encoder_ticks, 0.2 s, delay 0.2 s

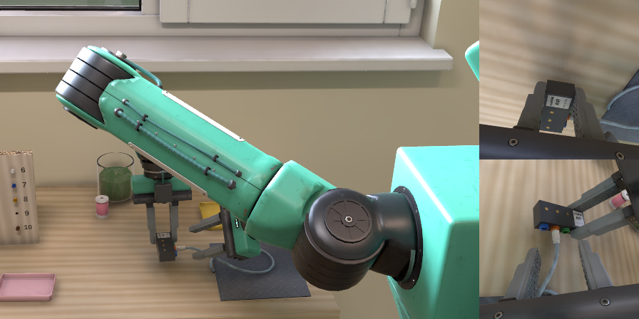R joints 50 -15 -75 82 22 -54 159, 489 388 66, 39 74 -55, 77 6 63, 43. L joints -57 129 27 92 121 -70 23, 535 451 52, -28 -3 -96, 7 -100 1, 29. Torso joints 535. Camera -775 534 901, 88 -15 -46, -14 -99 5
2613,1873,1197,2986,2295,1430,3856,43,1397,3516,2353,3095,3427,1255,2305,29,535

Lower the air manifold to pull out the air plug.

2592,1886,1225,3036,2289,1388,3835,50,1398,3516,2353,3094,3427,1254,2305,0,535
